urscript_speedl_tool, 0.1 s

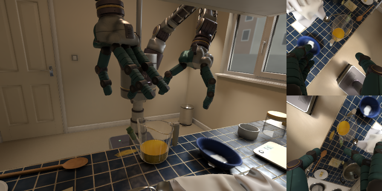R -76 132 514, 11 99 -2, 76 -10 -64, 95, tips 0 -72 232, 37 159 211, 0 51 234, -37 159 211. L 189 182 652, -32 87 -39, -88 -11 46, 174, tips 0 102 232, 37 -100 235, 0 -100 235, -37 -100 235. Camera 401, 1 28 96, 100 -3 0

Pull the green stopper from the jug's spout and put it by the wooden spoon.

speedl(in_tool([-0.047, 0.123, 0.076, -0.09, -0.05, 0.71]), a=5) # right
rq_move(152) # right
set_thumb([0.000, 0.042, 0.000]) # right
set_index([0.000, 0.000, 0.000]) # right
set_middle([0.000, -0.023, 0.001]) # right
set_ring([0.000, 0.000, 0.000]) # right
speedl(in_tool([0.101, -0.005, 0.159, -0.24, 0.33, 0.57]), a=5) # left
rq_move(34) # left
set_thumb([0.000, 0.000, 0.000]) # left
set_index([0.000, 0.000, 0.000]) # left
set_middle([0.000, 0.000, 0.000]) # left
set_ring([0.000, 0.000, 0.000]) # left
